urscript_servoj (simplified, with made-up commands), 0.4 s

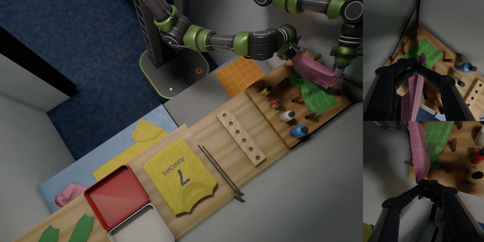R joints -26 27 99 55 -82 108, 582 171 526, 30 47 -83, 31 -87 -39, 0, tips 0 -10 144, 12 1 146, -12 2 145. L joints 7 36 92 32 -87 117, 744 253 528, 38 12 -92, 51 -85 10, 0, tips 0 -8 140, 12 -21 146, -12 -18 145. Torso joints 809. Base. Camera 700 -405 1376, -16 10 -98, 57 82 0
right: servoj([-0.4597, 0.4730, 1.7258, 0.9581, -1.4390, 1.8795])
right: rq_move(255)
right: set_thumb([0.000, -0.010, 0.144])
right: set_index([0.012, 0.001, 0.146])
right: set_middle([-0.012, 0.002, 0.145])
left: servoj([0.1209, 0.6218, 1.6064, 0.5587, -1.5168, 2.0442])
left: rq_move(255)
left: set_thumb([0.000, -0.008, 0.140])
left: set_index([0.012, -0.021, 0.146])
left: set_middle([-0.012, -0.018, 0.145])
set_torso([0.809])
set_base([0.000, 0.000, 0.0000])

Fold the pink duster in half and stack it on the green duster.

right: servoj([-0.4770, 0.5015, 1.6361, 0.9593, -1.2858, 1.9371])
right: set_thumb([0.000, 0.008, 0.135])
right: set_index([0.012, -0.013, 0.138])
right: set_middle([-0.012, -0.012, 0.138])
left: servoj([0.1133, 0.7167, 1.4227, 0.6355, -1.5542, 1.7753])
left: set_thumb([0.000, -0.017, 0.134])
left: set_index([0.012, -0.007, 0.141])
left: set_middle([-0.012, -0.007, 0.141])
set_base([0.000, 0.000, 0.0001])
